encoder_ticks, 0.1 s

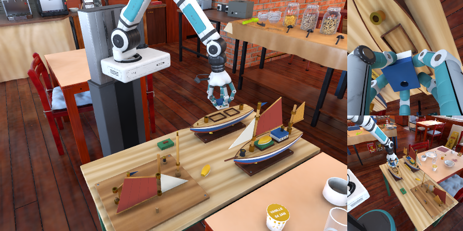R joints -15 27 113 1 31 -65, 566 138 156, 14 5 -99, 19 98 7, 48, tips 0 -34 146, 27 -8 145, 17 22 145, -21 27 146, -31 -10 146. Torso joints 697. Base. Camera 1147 -763 713, -60 61 -51, 72 70 -2
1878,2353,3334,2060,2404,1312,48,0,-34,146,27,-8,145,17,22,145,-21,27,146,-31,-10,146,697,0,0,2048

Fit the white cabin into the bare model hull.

1834,2420,3244,2074,2453,1249,33,0,-17,139,9,-14,138,-1,13,137,-8,9,136,-8,-3,135,697,0,0,2048
